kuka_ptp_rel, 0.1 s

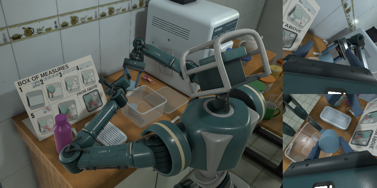R joints 86 1 -55 33 -82 107 -103, 558 -2 192, -35 51 -78, 67 72 16, 59. L joints 62 48 -62 123 17 -43 -80, 550 76 257, 84 -52 -13, -31 -68 66, 108. Torso joints 329. Base. Camera -353 658 956, 62 -51 -59, -59 -80 6

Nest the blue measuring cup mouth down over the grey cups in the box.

R: PTP_REL {A1 0.36, A2 0.61, A3 -1.59, A4 2.32, A5 -1.87, A6 -0.40, A7 0.13}
R: GRIP(51.3)
L: PTP_REL {A1 0.36, A2 0.02, A3 -0.15, A4 0.06, A5 2.67, A6 -2.82, A7 0.95}
